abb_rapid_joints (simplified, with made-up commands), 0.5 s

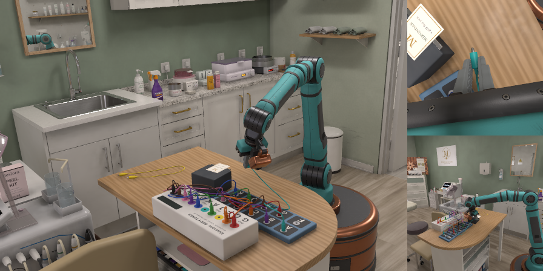R joints -13 10 94 -18 91 -49, 696 70 103, -17 -36 -92, -90 44 -1, 11. Base. Camera 1858 1048 740, -65 -69 -32, -71 70 -6
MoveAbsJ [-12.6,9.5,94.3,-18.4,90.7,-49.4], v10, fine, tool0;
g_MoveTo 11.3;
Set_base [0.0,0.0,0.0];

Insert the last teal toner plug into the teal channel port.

MoveAbsJ [-7.0,10.6,87.3,3.7,74.9,-29.6], v200, fine, tool0;
g_MoveTo 0.0;
Set_base [-0.1,0.1,0.0];
